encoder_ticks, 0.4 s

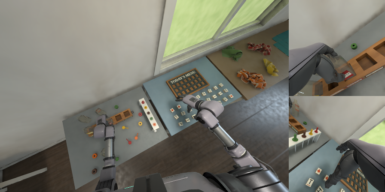R joints -27 42 131 35 -58 1, 350 -330 1092, 0 0 -100, 91 42 0, 96, tips 15 -12 123, 26 105 124, 5 106 125, -16 106 122, -40 102 103. L joints -13 0 87 -14 -39 23, 392 294 890, 0 0 -100, -97 -26 0, 48, tips 17 -14 124, 23 -77 126, 5 -77 125, -12 -43 56, -28 -41 51. Torso joints 702. Base. Camera 215 -11 1789, 35 -7 -93, -20 -98 0
1736,2521,3541,2451,1385,2063,96,15,-12,123,26,105,124,5,106,125,-16,106,122,-40,102,103,1902,2045,3042,1886,1600,2309,48,17,-14,124,23,-77,126,5,-77,125,-12,-43,56,-28,-41,51,702,0,0,2048

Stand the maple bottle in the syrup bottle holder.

1736,2522,3541,2452,1385,2063,96,15,-12,123,26,105,124,5,106,125,-16,106,122,-40,102,103,1905,2045,3030,1884,1609,2313,33,18,-41,119,22,-64,123,5,-64,122,-12,-43,56,-28,-41,51,702,0,0,2048
